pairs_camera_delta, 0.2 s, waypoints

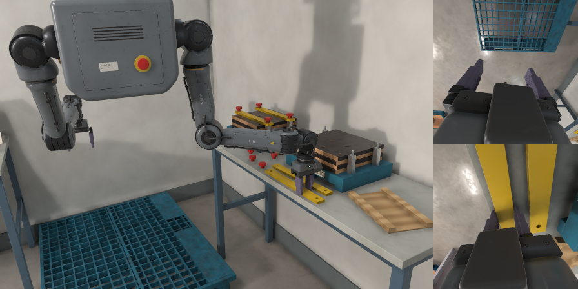R 339 176 1348, 4 94 33, 89 -19 41, 35. L -636 9 1622, 5 94 34, 95 -15 27, 94. Base. Camera 1501, -5 -94 -34

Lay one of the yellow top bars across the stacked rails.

R: position x=+0 y=-10 z=-3 rotation rx=+0.7 ry=+0.7 rz=-2.1 grip=-10 | L: position x=+0 y=+0 z=+0
